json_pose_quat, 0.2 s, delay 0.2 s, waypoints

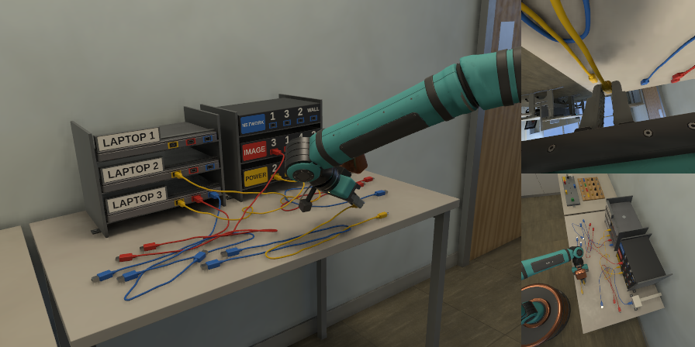R 561 161 53, 15 -75 -65, 98 20 0, 12. Camera -329 789 471, 88 -37 -30, -40 -92 -5
{"arm": {"position": [0.561, 0.161, 0.053], "rotation": [0.323, 0.576, 0.703, -0.266], "gripper": 0.012}}

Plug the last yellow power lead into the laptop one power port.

{"arm": {"position": [0.564, 0.166, 0.068], "rotation": [0.323, 0.576, 0.702, -0.265], "gripper": 0.000}}
